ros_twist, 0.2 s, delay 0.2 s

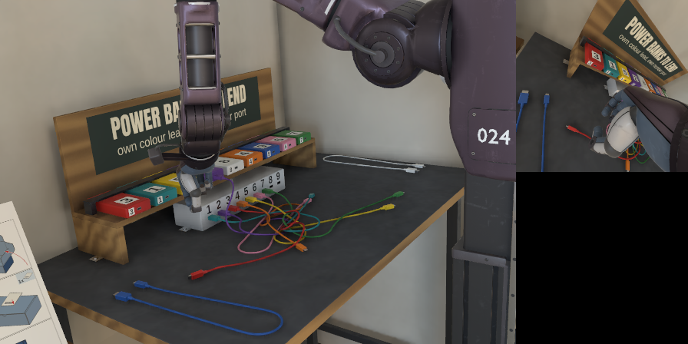R 94 -544 985, 1 1 -100, -56 -83 -1, 11, tips 15 23 90, 14 56 91, 6 36 62, -8 34 55, -18 32 50. Base. Camera 756 123 1322, -76 -59 -29, -59 80 -9

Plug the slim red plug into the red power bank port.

twist: {linear: {x: -0.036, y: -0.015, z: -0.189}, angular: {x: -0.03, y: -0.03, z: 0.14}}
gripper: {position: 0.011}
thumb: {thumb_x: 0.000, thumb_y: 0.000, thumb_z: 0.000}
index: {index_x: 0.000, index_y: 0.000, index_z: 0.000}
middle: {middle_x: 0.000, middle_y: 0.000, middle_z: 0.000}
ring: {ring_x: 0.000, ring_y: 0.000, ring_z: 0.000}
little: {little_x: 0.000, little_y: 0.000, little_z: 0.000}
cmd_vel: {linear: {x: 0.000, y: 0.000}, angular: {z: 0.00}}
